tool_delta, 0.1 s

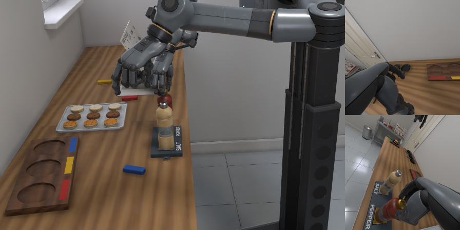R -61 577 1524, -1 100 2, -48 1 -88, 28, tips 17 24 124, 26 70 125, 6 68 124, -13 41 61. L -119 388 1058, -12 98 17, 77 -1 63, 46, tips 17 -4 124, 27 -88 125, 6 -44 75, -13 -40 66. Base. Camera 1610, -2 41 91, 100 6 0

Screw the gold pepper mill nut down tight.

R500501499499501460501t500500500i500500500m500500500r500499505 L500500500500500500499t500500500i500500500m500500500r500500500 B500500500
